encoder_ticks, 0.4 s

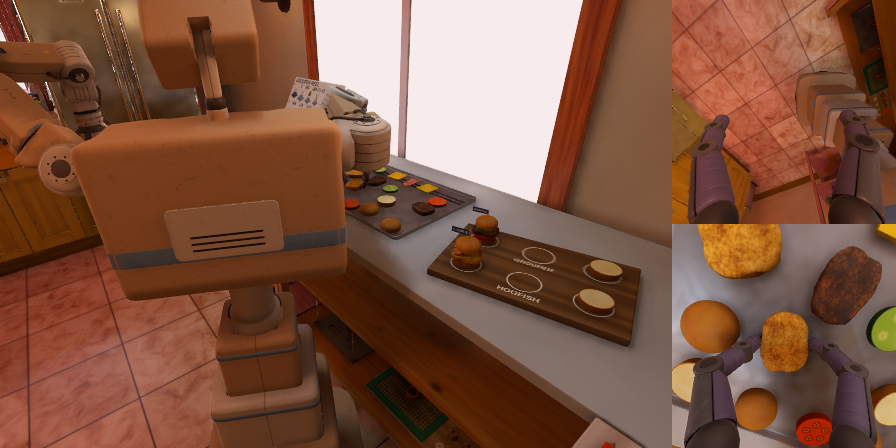R joints 97 -8 119 42 64 24 -4, 566 -340 21, 14 -10 -99, -58 -81 0, 53, tips 0 -34 146, 0 35 147. L joints -22 136 38 115 -74 38 -124, 330 371 209, 0 0 -100, 0 -100 0, 126, tips 0 75 146, 0 -74 147. Torso joints 481. Base. Camera -713 -129 572, 87 -9 -49, -13 -99 -5
3157,1952,3398,2521,2779,2323,2005,53,0,-34,146,0,35,147,1794,3593,2476,3362,1211,2485,635,126,0,75,146,0,-74,147,481,0,0,2048

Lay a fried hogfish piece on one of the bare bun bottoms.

3173,1948,3393,2530,2793,2326,2005,36,0,-28,145,0,25,145,1794,3593,2476,3362,1211,2485,635,126,0,75,146,0,-74,147,481,0,0,2048
